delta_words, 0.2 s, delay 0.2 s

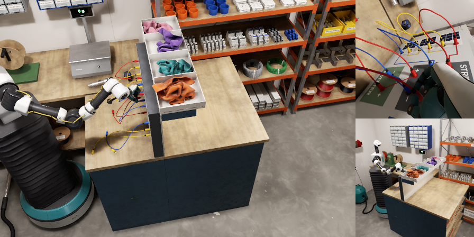R -284 1439 1494, 52 85 10, -19 0 98, 1, tips 17 35 105, 19 57 107, 6 46 62, -10 44 55, -23 42 50. Base. Camera 1691, -2 73 68, 100 3 0

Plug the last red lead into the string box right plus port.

R right 12 up 1 away 2 tipaway 0 close 1t502510496i502489493m500500500r500500500l500500500 B500500500
